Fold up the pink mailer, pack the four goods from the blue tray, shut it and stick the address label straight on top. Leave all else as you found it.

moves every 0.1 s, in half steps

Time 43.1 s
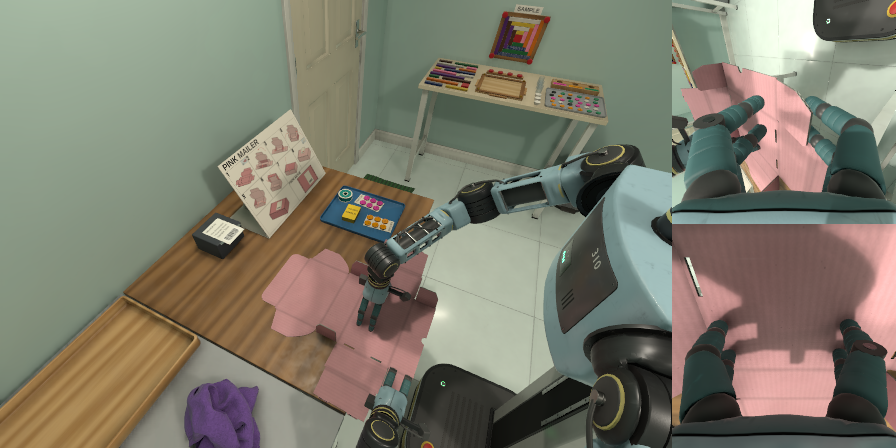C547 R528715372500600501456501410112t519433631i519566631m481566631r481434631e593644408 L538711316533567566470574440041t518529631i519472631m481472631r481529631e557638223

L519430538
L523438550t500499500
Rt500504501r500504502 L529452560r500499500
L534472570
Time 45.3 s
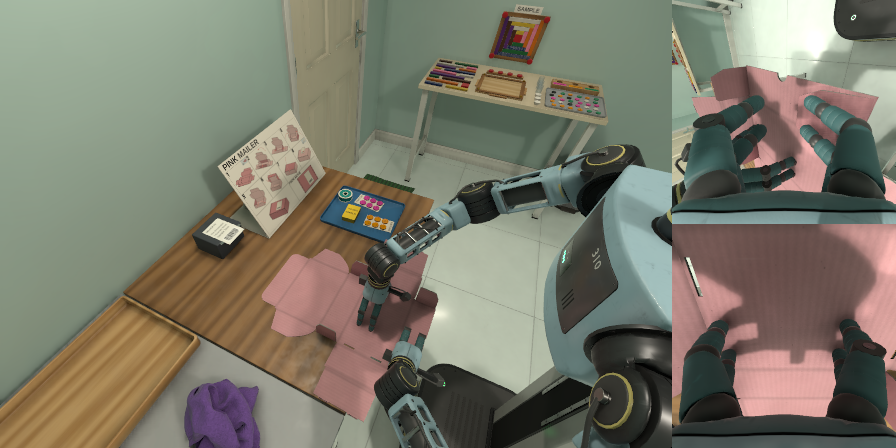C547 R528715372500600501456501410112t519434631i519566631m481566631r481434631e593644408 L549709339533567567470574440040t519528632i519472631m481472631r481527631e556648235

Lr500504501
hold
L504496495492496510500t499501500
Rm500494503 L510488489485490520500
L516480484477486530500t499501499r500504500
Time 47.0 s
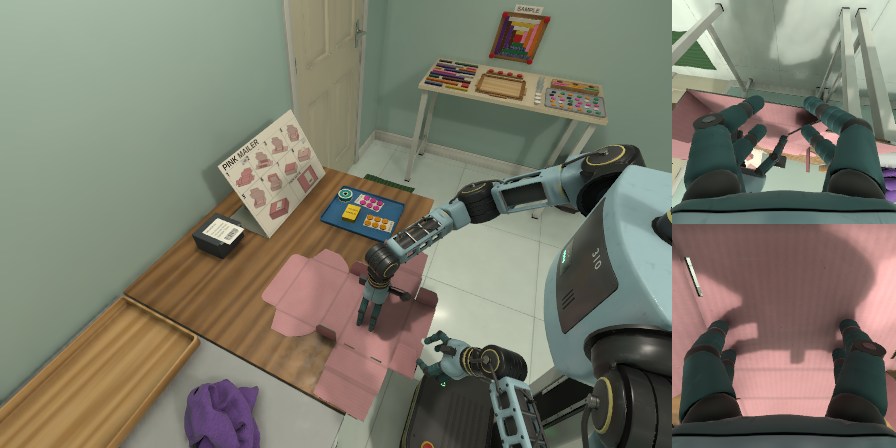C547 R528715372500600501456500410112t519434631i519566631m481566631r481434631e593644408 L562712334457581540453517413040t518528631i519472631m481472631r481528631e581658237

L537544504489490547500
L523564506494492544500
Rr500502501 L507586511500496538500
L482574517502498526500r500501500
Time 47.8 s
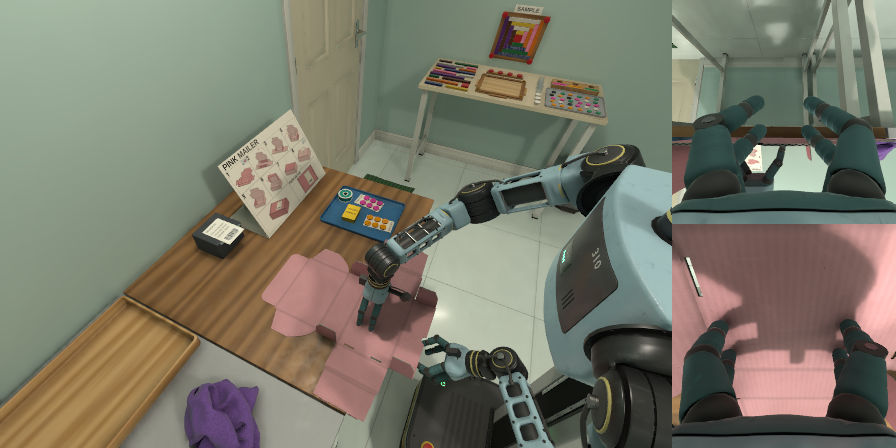C547 R528715372500600501455501410112t518434631i519566631m481566631r481434631e593644408 L560724338432565534455500410040t518528631i519472631m481472631r481529631e589663248

L487438506495500490500e487496489
L480440510493500489500
Rt500503501i500493503 L472440514493500489500
L465446518493502489500
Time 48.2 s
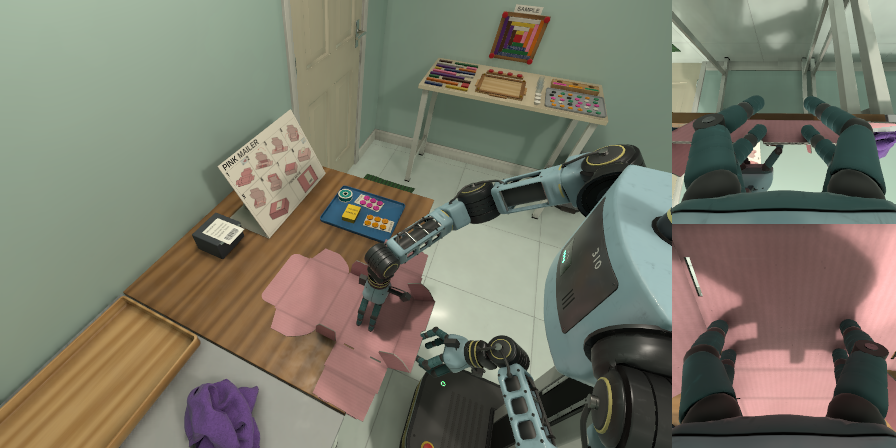C547 R528715372500600501455501411112t519434631i519566631m481566631r481434631e593644408 L558715339436570532456500410040t518528631i519472631m481472631r481529631e587663247

L459450522493502489500r500499501
L451460526493502489500
Rr500501501 L447464527493500489500
L460452512491498482500r500499500
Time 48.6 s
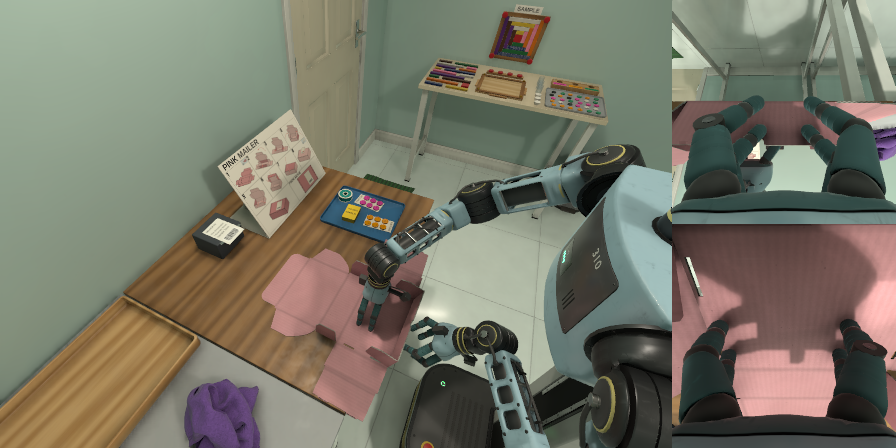C547 R528715372500600501455501411112t519434631i519566631m481566631r481434631e593644408 L551708342441575529455500411040t518528631i519472631m481472631r481528632e583664250

L478430495486500472500
L468426487482500465500
L444434492480500460500
L408456503479502461500r500501500
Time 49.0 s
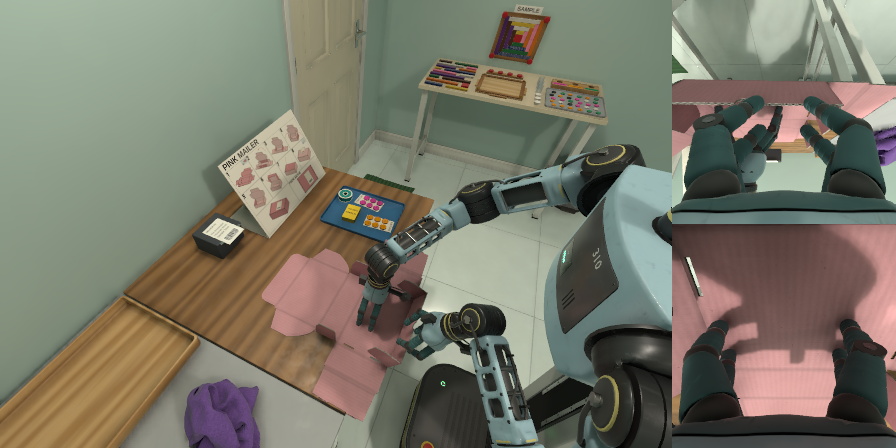C547 R528715372500600501455501411112t519434631i519566631m481566631r481434631e593644408 L546697341455586522456500410040t518528631i519472631m481471631r481527632e579665254

L384470512480502464500
L370480518482502465500
Rm500494503 L365484520484500467500
Rt500503502 L363486520485500468500
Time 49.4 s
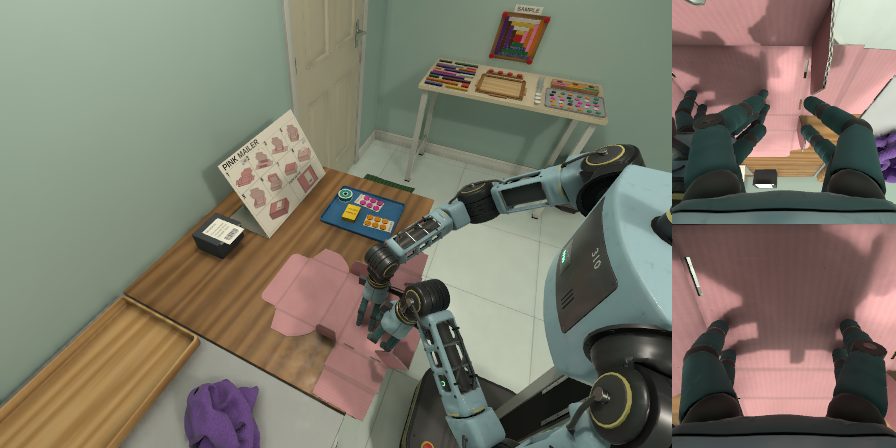C547 R528715372500600501455501411112t519434631i519566631m481566631r481434631e593644408 L527694343473596513455499411040t518528631i519472631m481471631r481528631e566664268

Rr500502500 L363486520485500468500
L365488520485500468500
L369490520485500470500
L393512517489500475500
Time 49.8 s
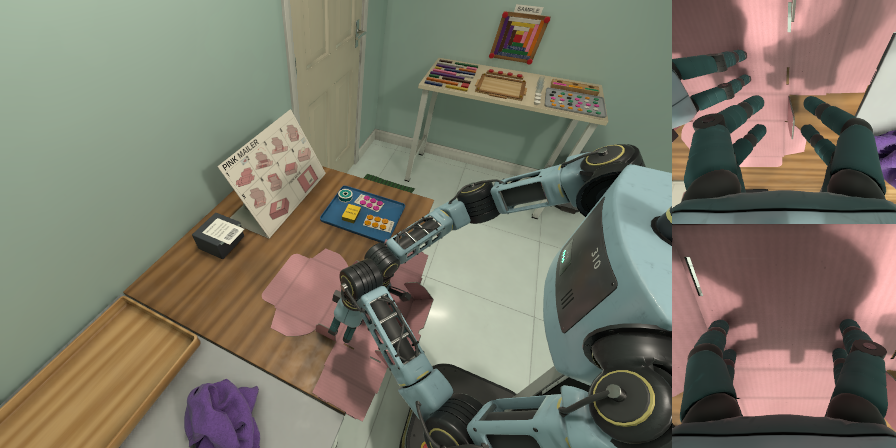C547 R528715372500600501455501411112t519434632i519566631m481566631r481434631e593644408 L505692346492600504455500411040t518528631i519472631m481471631r481528631e550656283

Rt499503501i500492503 L424538513493500483500
Rm500493502 L459564510
Rt499502500 L481576506
Rr500501501 L495564503499498502500
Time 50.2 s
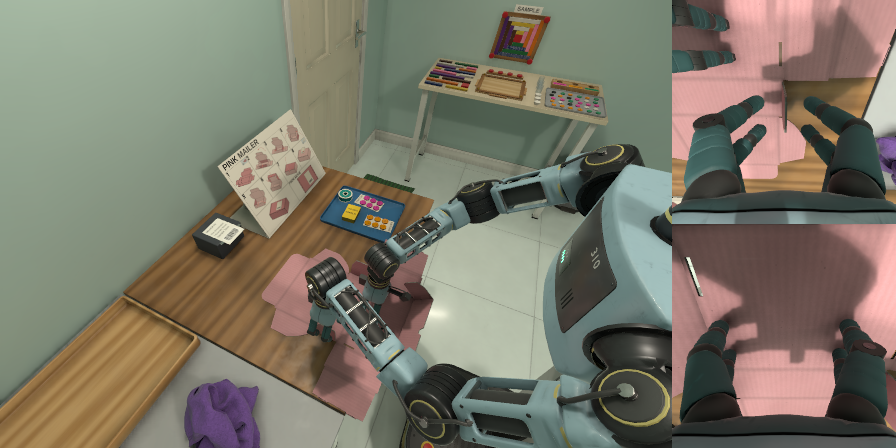C547 R528715372500600501455501411112t518434631i519566631m481566631r481434631e593644408 L495700348501600500455501411040t518528631i519472631m481471631r481528631e544650290

hold
Rt500503501
hold
hold
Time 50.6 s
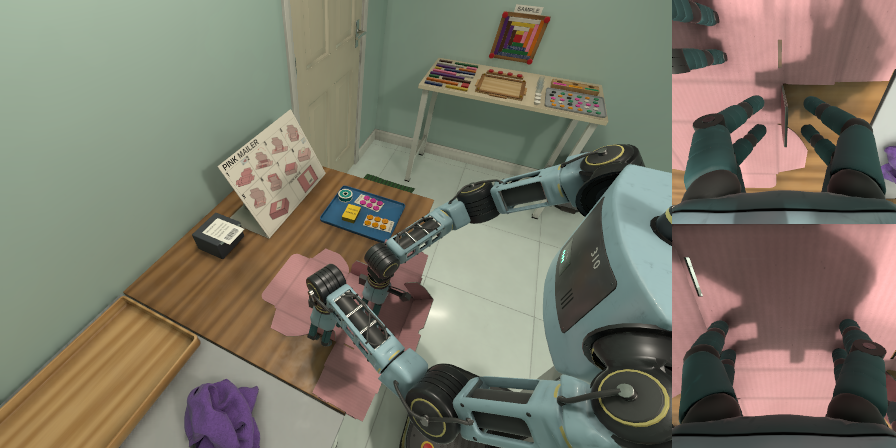C547 R528715372500600501455500411112t518434631i519566631m481566631r481434631e593644408 L495705348500600500456500410040t518528631i519472631m481471631r481528631e545651290

hold
Lt500515500i500509500m500510500r500489500
Lt500516501m500514498r500486498
Lt500513500m500514498r500486497
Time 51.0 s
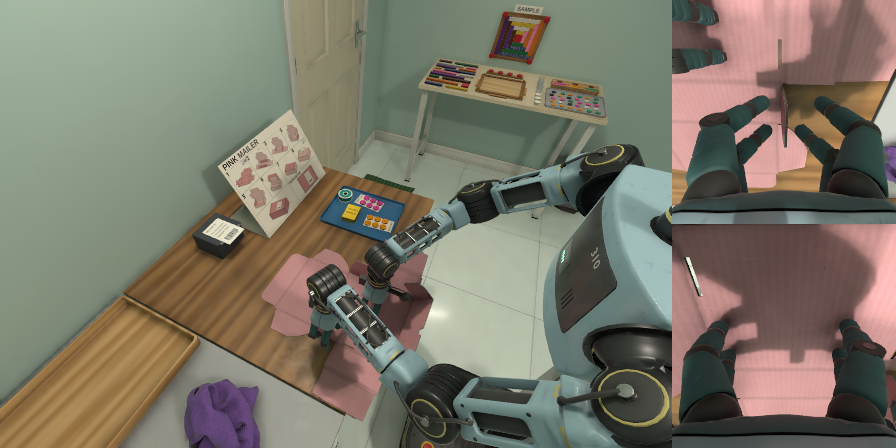C547 R528715372500600501455500411112t518434631i519566631m481566631r481434631e593644408 L495705348500600500456500410047t518541632i519479631m481481631r481518631e545651290

Rt500503501 Lm500514497r500486496
Lm500513497r500487497
Lm500512497r500489497
Rr500502500 Lm500510497r500491497
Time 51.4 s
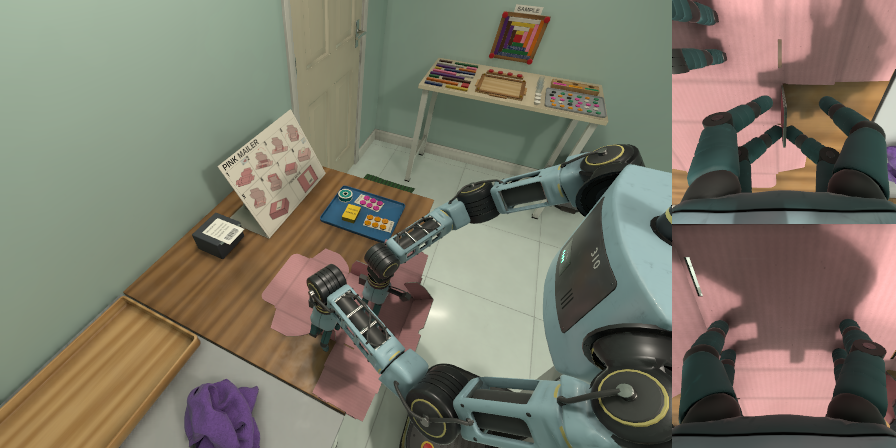C547 R528715372500600501455500411112t518434631i519566631m481566631r481434631e593644408 L495705348500600500456500410048t518544631i519480631m481492629r481508628e545651290

Rm500494502 Lm500513495r500488495
hold
Rr500502501 Lm500512494
Rt501502501 Lr500488495
hold
Rm500494503
hold
L500498500
Rt500503501 L504492499500502500500
L511484497
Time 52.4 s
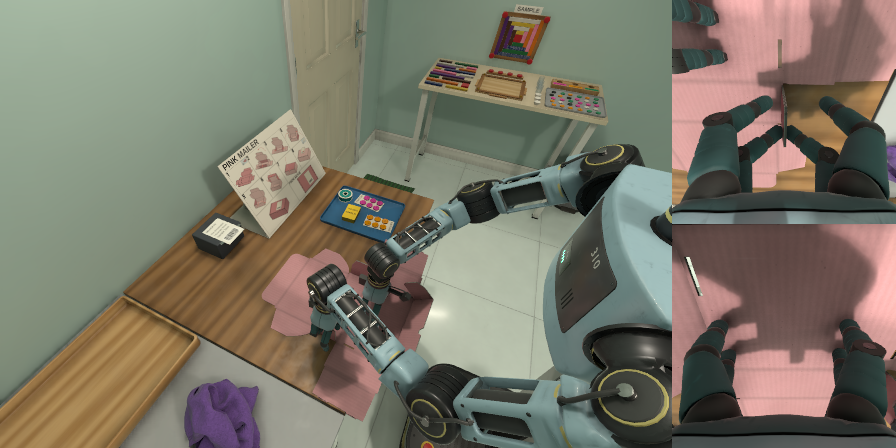C547 R528715372500600500455500411112t519434631i519566631m481566631r481434631e593644408 L495705348500600500455500411048t518544631i519481631m481493629r481507629e545651290

L520476496
Rt499502501 L532474494
Rr500502501 L541474490
Rm500493502 L549480487
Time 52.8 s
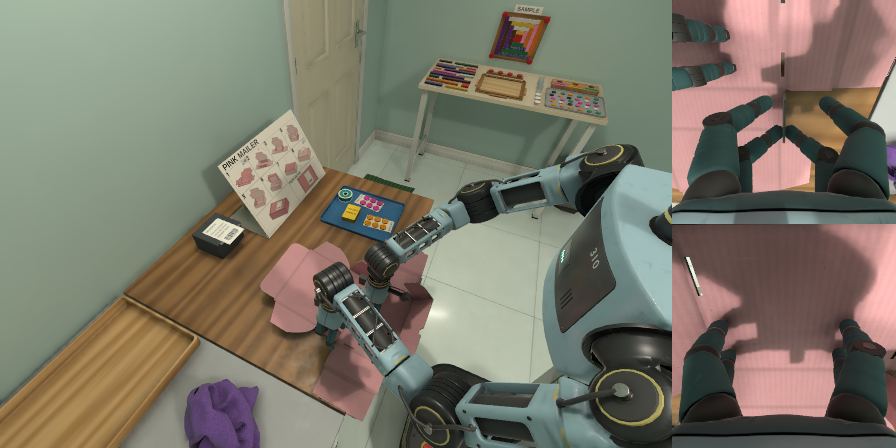C547 R528715372500600500455500411112t519434631i519566631m481566631r481434631e594644408 L499701347499600501455500411048t518544631i519480631m481493629r481508630e547653287

L554488484
L556496483
L556504483
L556512483
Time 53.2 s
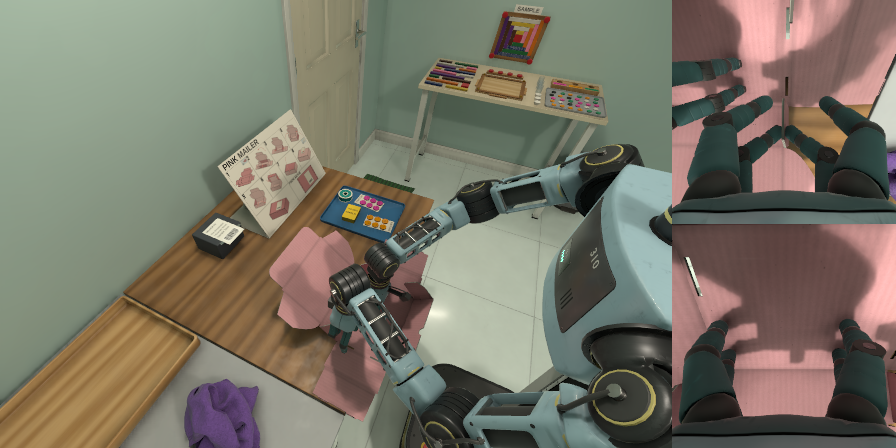C547 R528715372500600500455500411112t518434631i519566631m481566631r481434631e593644408 L508700344499600501455500411048t518544631i519481631m481493629r481508630e552657282

Ri500493502 L556520485
L551528485
L547536484
Rt500503502m500494502 L538536487
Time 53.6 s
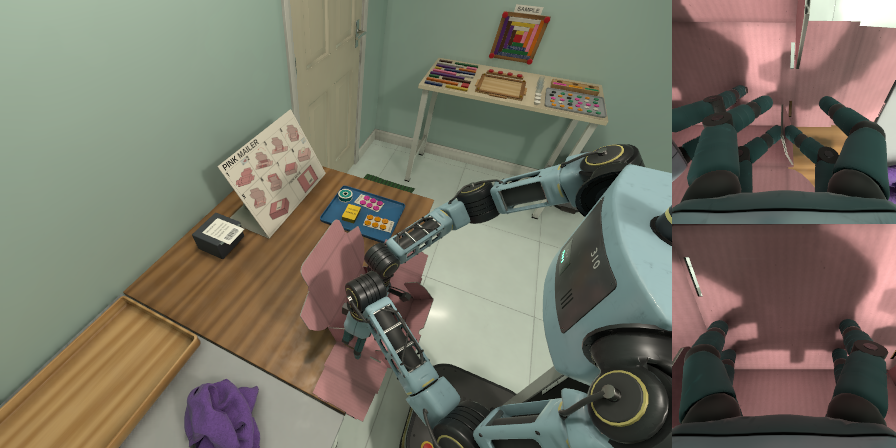C547 R528715372500600501455500411112t518434631i519566631m481566631r481434631e593644408 L516703342499600501455500411048t518544631i519481631m481493629r481507629e557660278

L526530492
L514522496
Rt500503501i500493503r500503501 L507518498
L503514499
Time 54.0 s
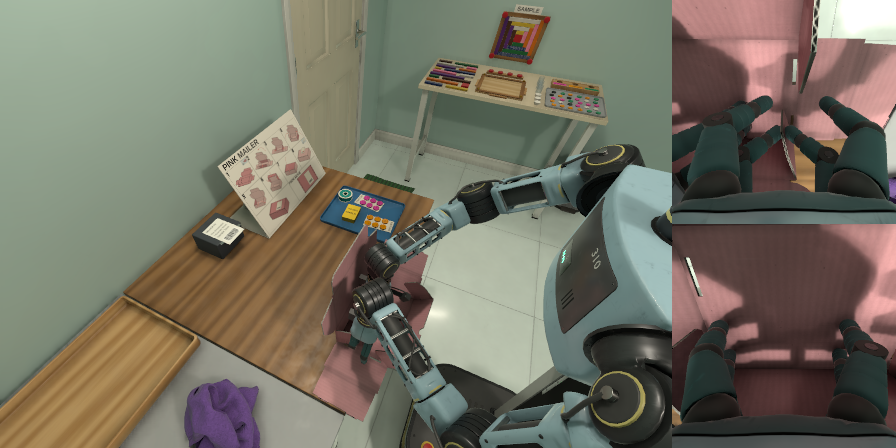C547 R528715372500600501455501411112t518434632i519566631m481566631r481434631e593644408 L519707341499600501455500411048t518544631i519481631m481493629r481507629e559662276

hold
hold
Rt500503500
Rr500502501
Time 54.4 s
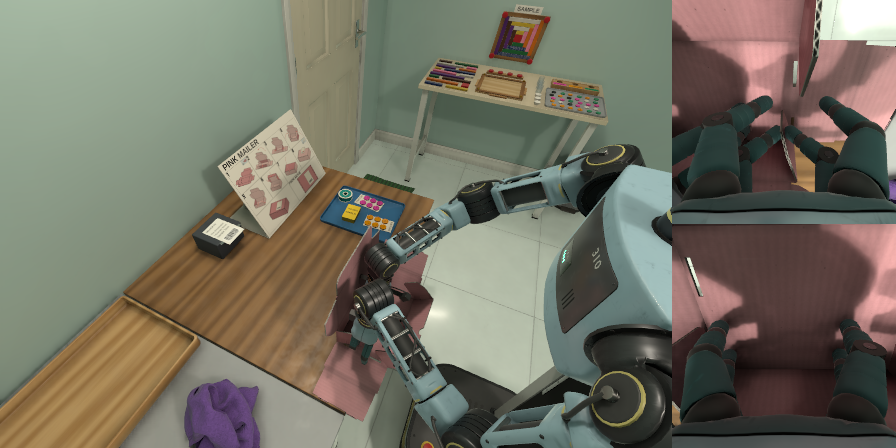C547 R528715372500600501455501411112t518434631i519566631m481566631r481434631e593644407 L520707341499600501455500411048t518544631i519481631m481493629r481507629e559662276

hold
Rt500507500i500490501m500490501r500507500
Rt500513500i500487500m500486500r500512500 L500508500
Rt500513500r500512500 L500510500
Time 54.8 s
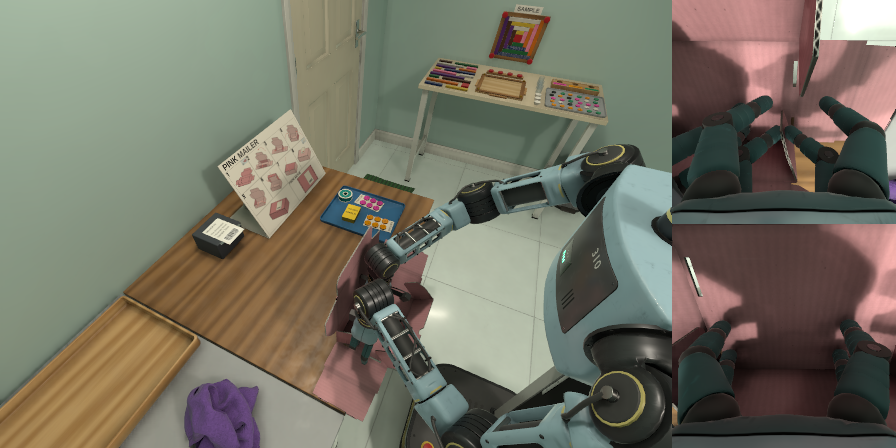C547 R528716372500600501455501411112t518438630i519566630m481565630r481436630e593644407 L520707341499600501455500411048t518544631i519481631m481493629r481507629e559662276

Rt500514501i500484502m500484502r500514501 L501512498
R506510502t500516501i500482502m500482502r500515501 L501514498
R506474502t500516501i500482502m500482502r500515501
R509434499504500499500t500515501i500482502m500482502r500514501
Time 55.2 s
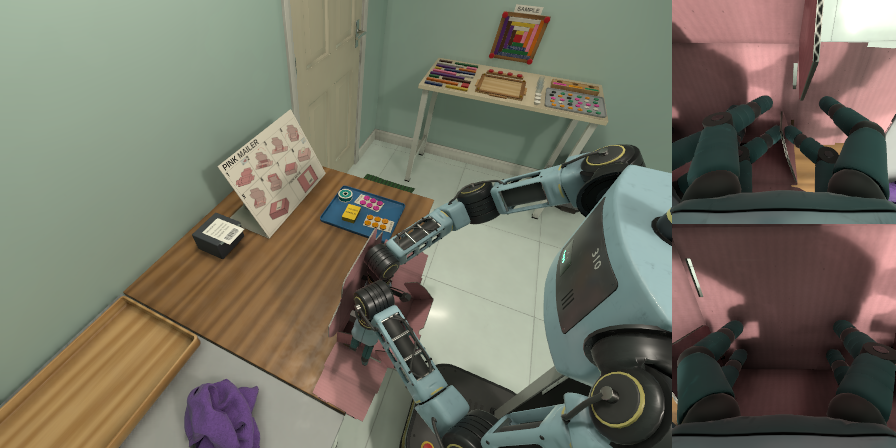C547 R529715372501600502455502411085t518454631i519555630m481554630r481451631e593644408 L520708341499600501455500411048t518544631i519481631m481493629r481507629e560662276

R527410482506500508500t500512500i500484501m500484501r500513500
R554410459511500518500t500505500i500486501m500486501r500511500
R582440437515500530500t500504500i500494500m500494500r500505500
R600470421517500537500i500495500m500495500r500504500
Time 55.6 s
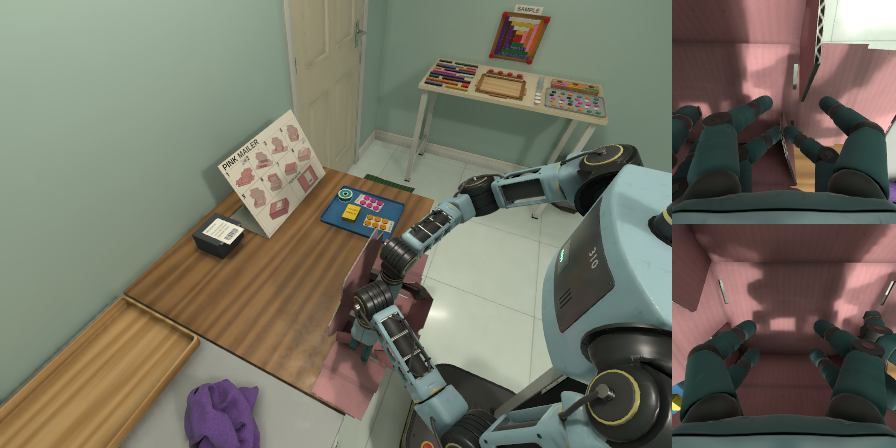C547 R535702367492599507455503411058t518464631i519538631m481537631r481463631e597643413 L520709341499600501455500411048t518544631i519481631m481493629r481507629e560662275

R609490412518500540500t500505499i500493499m500493499r500508499
R612498409520500542500t500515497i500477496m500477496r500524495
R611502408520500542500t500504500i500494500m500494500r500506500
R602506409519500544500t500495501i500504501m500505501r500494501
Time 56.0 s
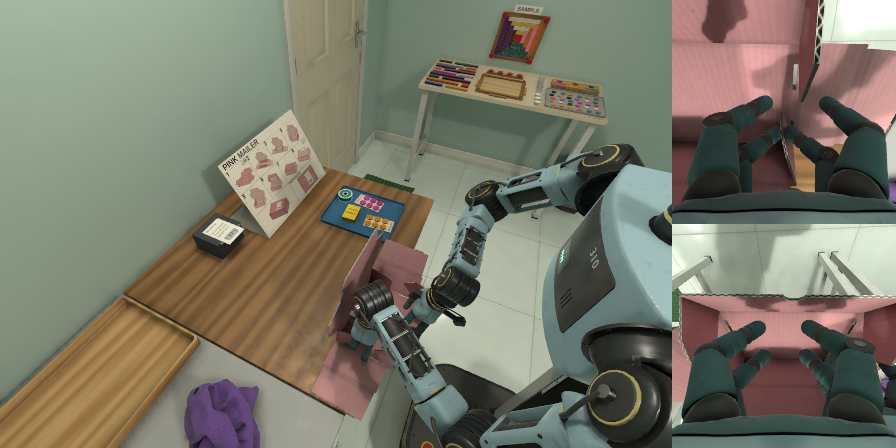C547 R552701353469593518455502411033t518474629i519524629m481523630r481478629e603649412 L520709341499600501455500411048t518544631i519481631m481493629r481507629e560662275

R583516414519500544500e504538436
R563526418520498542500
R543538422520498542500
R529546425520498542500
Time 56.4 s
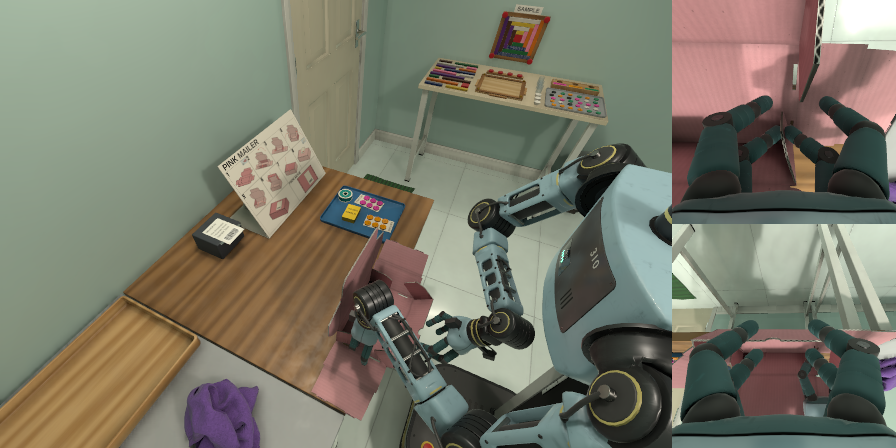C547 R563704340447580528455501411051t518466631i519533631m481533631r481467631e604655400 L520709341499600501455500411048t518544631i519480631m481493629r481507629e560662276

R519564437519500538500
R506578451515500532500
R481568481510498520500
R458544507503498509500
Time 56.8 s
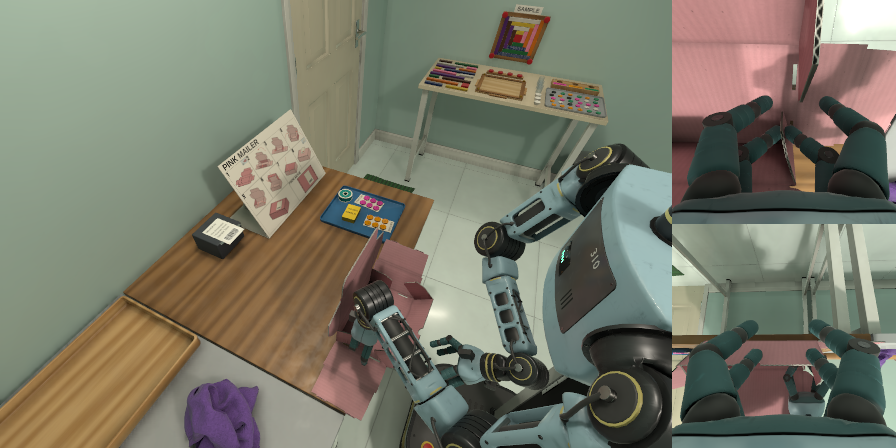C547 R564715331433565535454501411052t518466631i519534631m481534631r481466631e606660386 L520709341499600501455500411048t518544631i519481631m481493629r481507629e560662276

R453508522497498495500
R458480524492500485500
R467460518491500482500e475478538
R469456517490500484500
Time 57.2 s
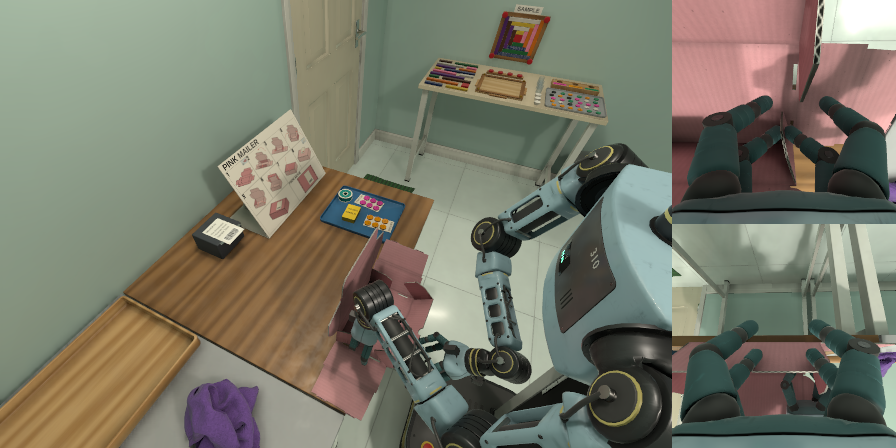C547 R557714335436569533454501411052t518466631i519534631m481534631r481466631e603658389 L520709341499600501455500411048t518544631i519481631m481493629r481507629e560662276

R467458518492500487500
R461464521493500489500
R457472522495500490500
R456478523496500492500
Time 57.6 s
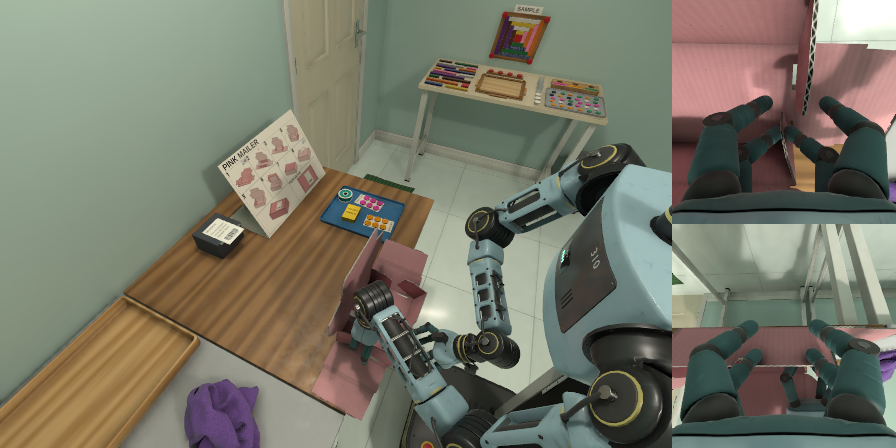C547 R551708337441575530455500411052t518466631i519534631m481534631r481465631e600655394 L520709341499600501455500411048t518544631i519481631m481493629r481507629e560662276

R467486516
R482492511499500497500
R492496504m500501500
hold
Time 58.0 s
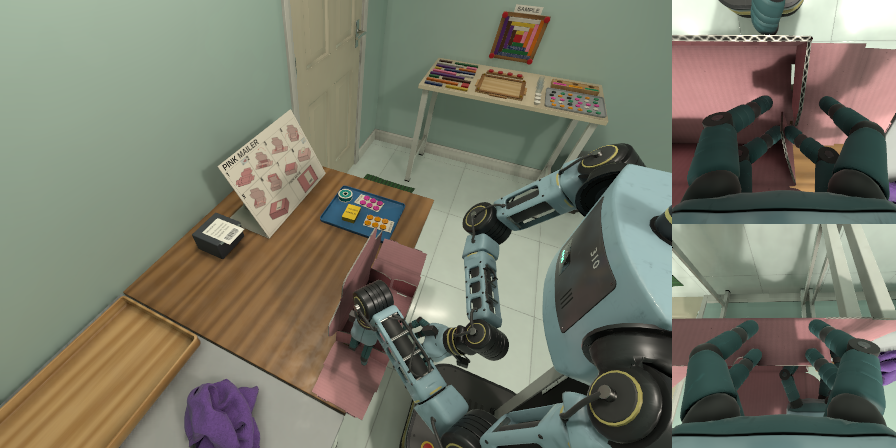C547 R547706340443577529455500411052t518466631i519534631m481533631r481465631e598653396 L519709341499600501455500411048t518544631i519481631m481493629r481507629e560662276

hold
Lt500491500i500508500
Rm500502500 Lt500478500i500514496
Lt500479500i500514495
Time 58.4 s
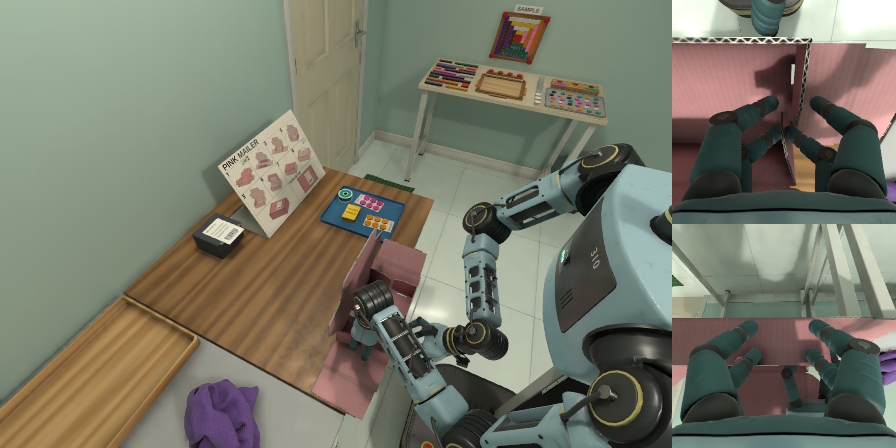C547 R547706340443577529455501411052t518466631i519534631m481533631r481465631e598653396 L519709341499600501455500411024t518530632i519489630m481493629r481507629e560662276

Lt500481500i500514495
Lt500482498
Rm500502500r500501500 Lt500481497
Lt500484496
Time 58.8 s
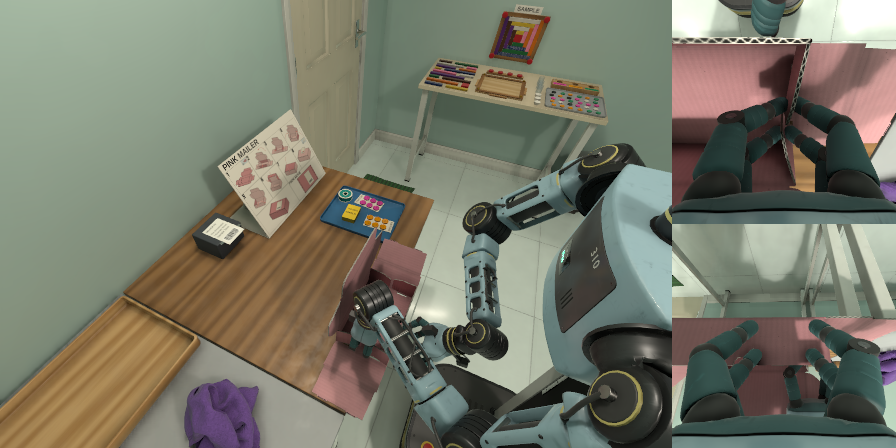C547 R547706340443577529455500411052t518466631i519534631m481534631r481466631e598653396 L520709341499600501455500411000t518511631i519497627m481493629r481507629e560662276

Lt501481493i500505497
Rm500502500 Lt501479491i500510494
hold
Rm500503500 Lt500491495i500511495
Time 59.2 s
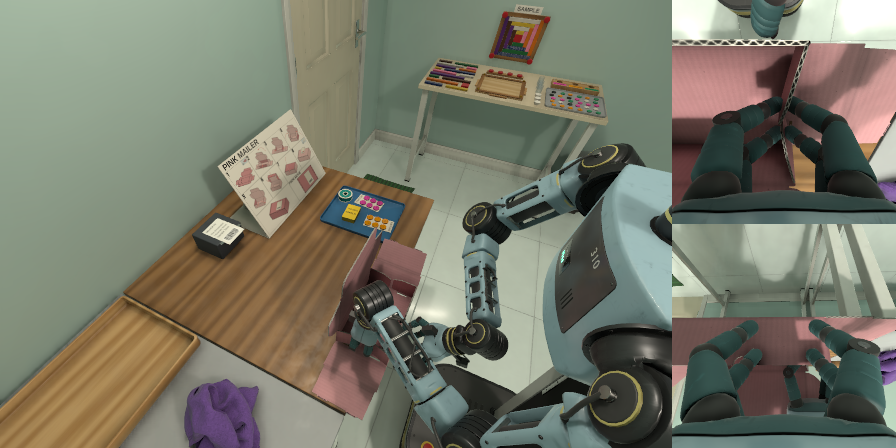C547 R547706340443577529455500411052t518466631i519534631m481534631r481466631e598653396 L519709341499600501455500411000t519506631i519492628m481493629r481507629e560662275

Lt500488492i500513494
Lt500486492
hold
R518504510498500499500 L504506501500500500500t500486492e507504504
R549508525496500494500m500501501 L504506501503500505500
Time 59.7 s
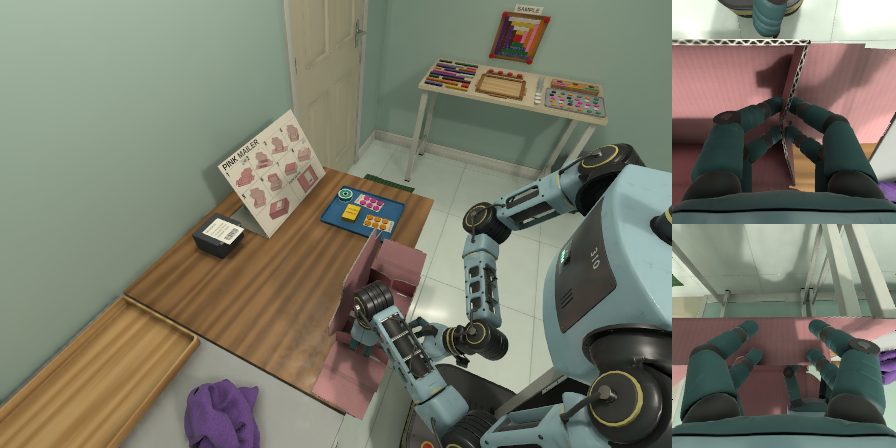C547 R547706340443577529455500411052t518466631i519534631m481536631r481466631e599653397 L519709341499600501455500411000t518507630i519493628m481493629r481507629e560662275

R573510554490500491500 L506506502505500510500
R581508586487498487500m500498500e556482605 L508506503506500515500
R575504611484498484500e567464628 L508506503508500515500
R570502626483498482500e577446635 L508504503508500515500
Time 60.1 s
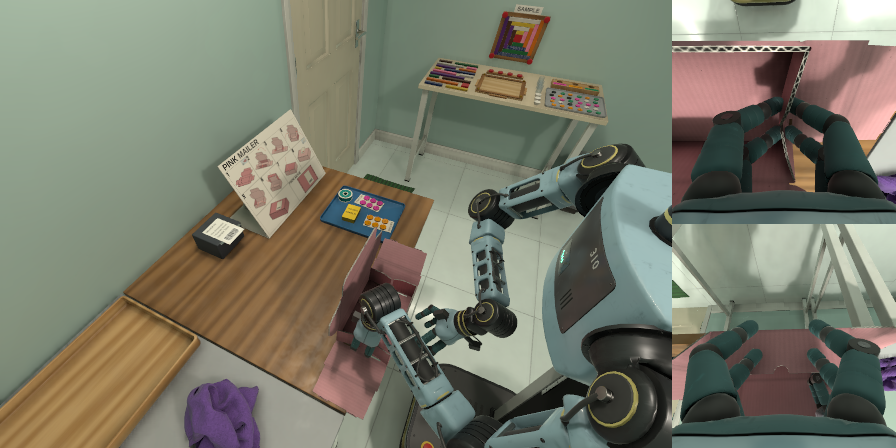C547 R559708351448582523456497410052t518466631i519534631m481535631r481466631e607651411 L520709341492600504455500411000t518507630i519493628m481493629r481507629e562663273

R569502630483500482500e589434631 L506504502506500513500
R569502630483500482500e599420621
R567502630482500484500e609406610
R564502631478498482500
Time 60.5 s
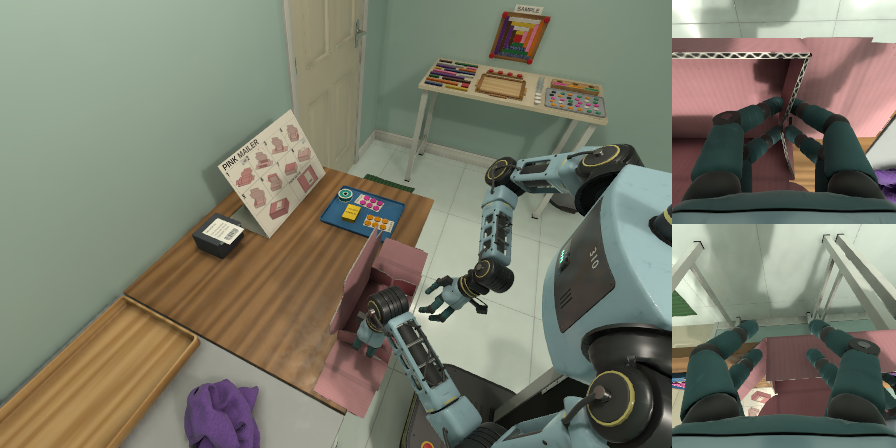C547 R570708372456589514456493411052t518466631i519534631m481534631r481466631e622639432 L520709341487599507455500411000t518506630i519493628m481493629r481507629e564664271

R560500630472496482500
R553494625464494482500
R545490618457494484500
R536486609454494487500
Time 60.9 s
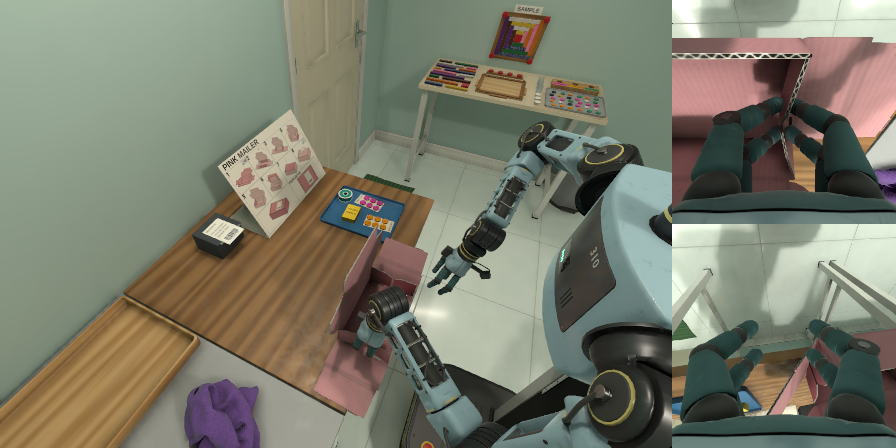C547 R579709393466594496458481411052t518466631i519534631m481534631r481466631e643620444 L520709341487599507455500411000t518506630i519493628m481493629r481507629e564664271

R519484603453494491500
R496484602452494492500
R460486596456494494500
R415488584463494496500
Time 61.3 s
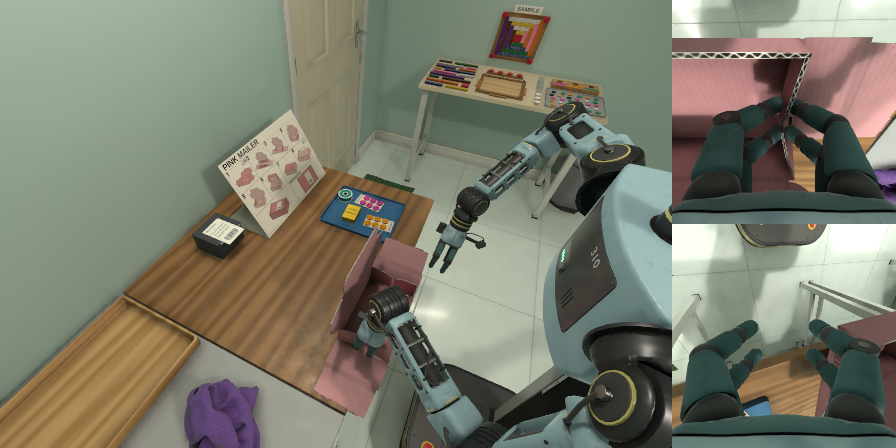C547 R581707409473592471459462417052t518466631i519534631m481534631r481466631e652609445 L521709341487599507455500411000t518506630i519493628m481493629r481507629e564664271

R386490565470492496500
R372488548473492498500
R387478522474494502500
R417466489472496508500e444518498
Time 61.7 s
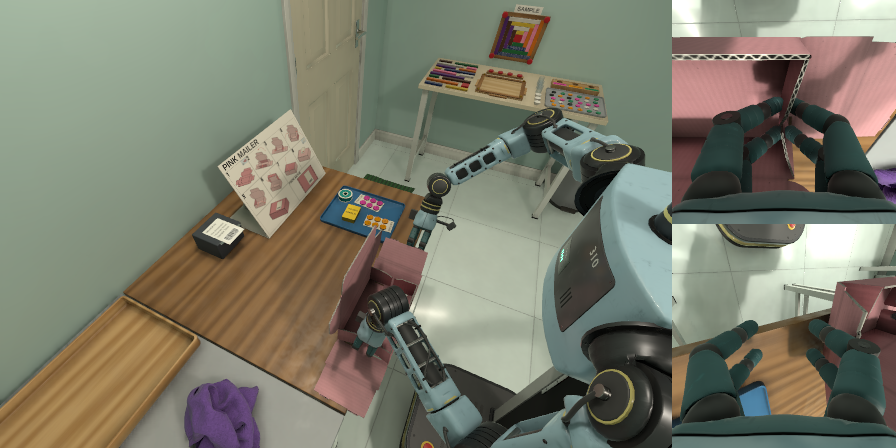C547 R562705418477586454461449423052t518466631i519534631m481534631r481466631e638614445 L520709342487599507455500411000t518506630i519493628m481493629r481507629e564664271

R447456462473498512500
R463452446477500513500
R468454437
R468456432497500501500
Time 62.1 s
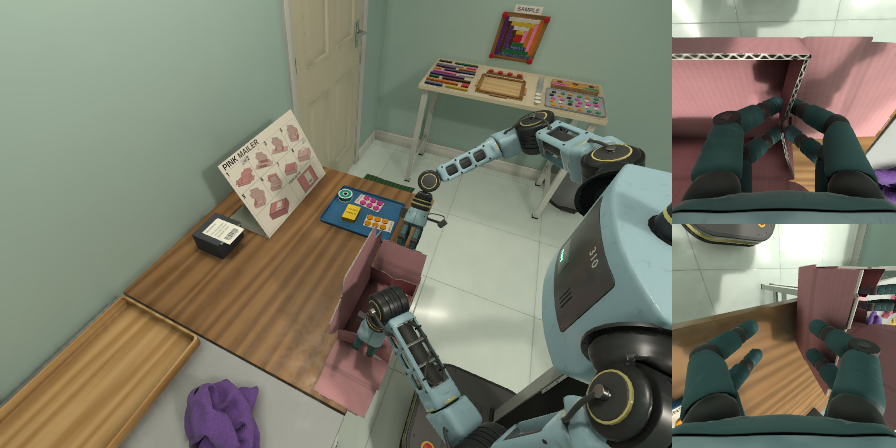C547 R554698411472577443465437431052t518466631i519534631m481534631r481466631e635615445 L520709341487599507455500411000t518506630i519493628m481493629r481507629e564664271

R473464442505500497500
R483478463
hold
hold
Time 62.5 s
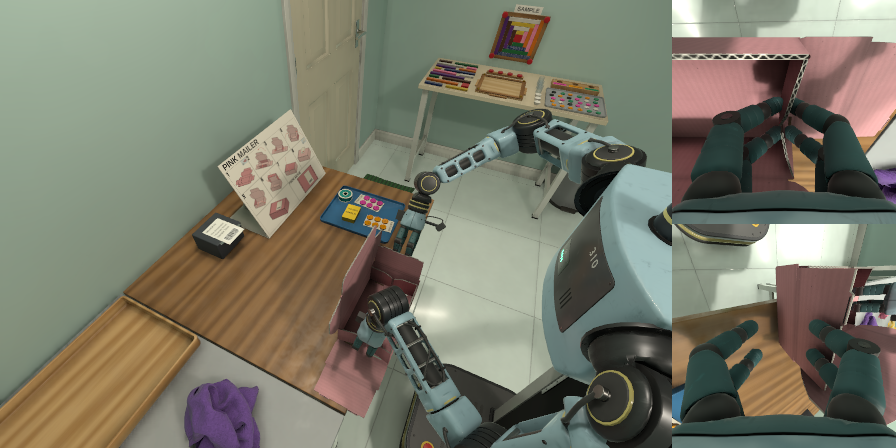C547 R550693404473579445464439429052t518466631i519534631m481534631r481466631e632614445 L520709341487599507455500411000t518506630i519493628m481493629r481507629e564664271

R501498496
hold
R500496494503500499500
R491490476513500492500
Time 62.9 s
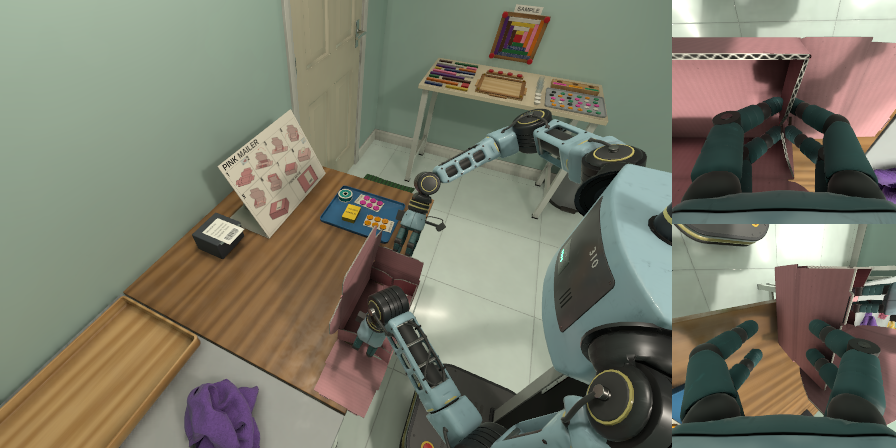C547 R550693404473579445464439429052t518466631i519534631m481534631r481466631e632614445 L520709341487599507455500411000t518506630i519493628m481493629r481507629e564664271

R481482456528500486500
R471482440537500483500e424478494
R466490436540500482500e408482486
R468504437535500484500e402490478 L499504497499500497500
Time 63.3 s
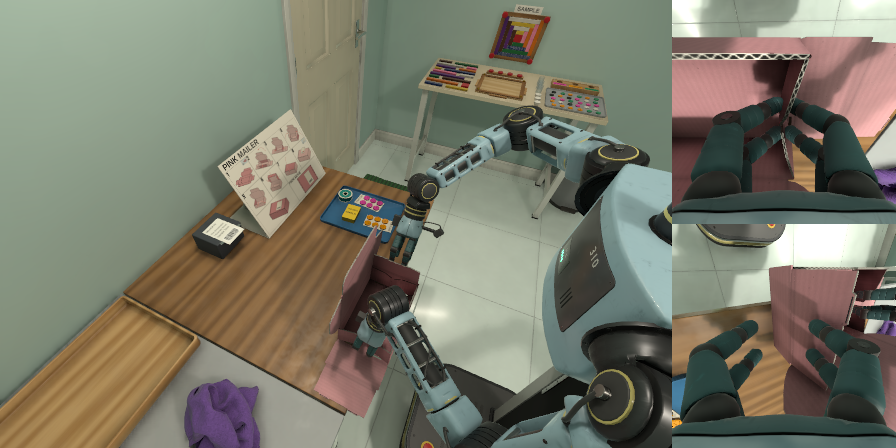C547 R547691396480589459460455420051t518466631i519533631m481533631r481466631e622612445 L520709341487599507455500411000t518506630i519493628m481493629r481507629e564664271

R470520439530500487500i500501500 L499504497497500495500
R475536448522500490500 L497504495496500492500
R480548458520500492500i500503500m500503501 L496502494494500487500
R488552473525500489500i500504500m500504501 L494502494492500485500
